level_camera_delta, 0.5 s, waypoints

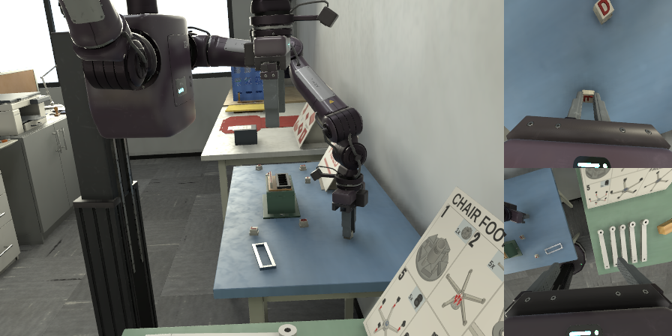R 32 132 719, 0 100 0, -14 0 -99, 110. L 222 511 1040, 0 100 1, 55 -1 84, 19. Base. Camera 1313, -2 30 95, 100 6 0

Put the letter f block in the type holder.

R500500500 L473455535499447500481 B500500500
